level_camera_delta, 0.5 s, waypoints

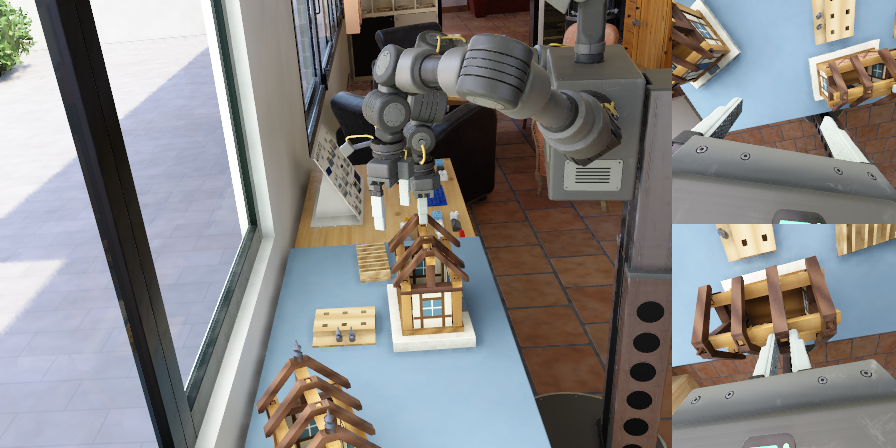R 151 699 1493, 0 100 0, 1 0 100, 17. L 63 545 1204, 0 100 0, 49 0 87, 110. Base. Camera 978, -4 42 91, 100 10 0

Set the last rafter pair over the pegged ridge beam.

R500516500500500500483 L500500500 B500500500
